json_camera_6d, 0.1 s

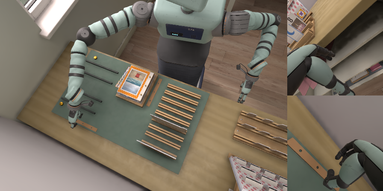R -357 140 1076, 2 34 94, -44 85 -30, 17, tips 14 19 90, 14 60 91, 5 36 63. L 567 -10 1147, 10 37 93, 27 -91 33, 81, tips 13 10 103, 18 -89 104, 3 -90 105. Base. Camera 1832, -10 -37 -92
{"right": {"position": [-0.357, 0.140, 1.076], "rotation": [0.900, 0.402, -0.169, -0.436, 0.850, -0.297], "gripper": 0.017, "thumb": [0.014, 0.019, 0.090], "index": [0.014, 0.060, 0.091], "middle": [0.005, 0.036, 0.063]}, "left": {"position": [0.567, -0.010, 1.147], "rotation": [-0.959, -0.214, 0.188, 0.267, -0.905, 0.330], "gripper": 0.081, "thumb": [0.013, 0.010, 0.103], "index": [0.018, -0.089, 0.104], "middle": [0.003, -0.090, 0.105]}, "base": [0.000, 0.000, 0.000]}

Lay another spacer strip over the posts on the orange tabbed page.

{"right": {"position": [-0.357, 0.140, 1.077], "rotation": [0.900, 0.402, -0.169, -0.436, 0.850, -0.295], "gripper": 0.017, "thumb": [0.014, 0.019, 0.091], "index": [0.014, 0.060, 0.091], "middle": [0.005, 0.037, 0.063]}, "left": {"position": [0.567, -0.010, 1.147], "rotation": [-0.958, -0.214, 0.189, 0.267, -0.905, 0.330], "gripper": 0.081, "thumb": [0.013, 0.010, 0.103], "index": [0.018, -0.089, 0.104], "middle": [0.003, -0.090, 0.105]}, "base": [0.000, 0.001, 0.000]}
